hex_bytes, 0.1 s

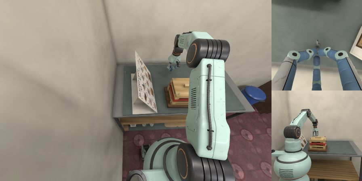R 308 608 622, 4 100 1, -92 3 38, 7, tips 0 -7 144, 7 6 143, -16 9 146. Base. Camera 737, 0 84 54, 100 0 0

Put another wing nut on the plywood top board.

8648757648027EF615FFF800800800800800800800800800800800800
